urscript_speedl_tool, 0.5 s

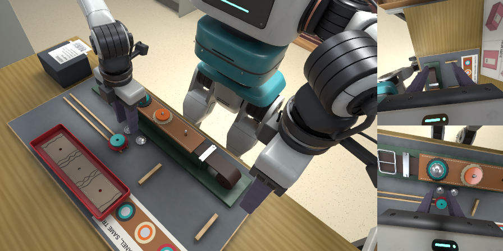R -130 551 419, 0 100 0, 74 0 -67, 40. L 156 400 174, 0 100 0, -67 0 -74, 74. Base. Camera 602, 6 79 60, 100 -7 0

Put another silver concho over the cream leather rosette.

speedl(in_tool([0.001, 0.000, 0.052, 0.00, 0.00, 0.00]), a=5) # right
rq_move(174) # right
speedl(in_tool([0.000, 0.000, 0.000, 0.00, 0.00, 0.00]), a=5) # left
rq_move(107) # left
set_base([0.000, 0.000, 0.000])
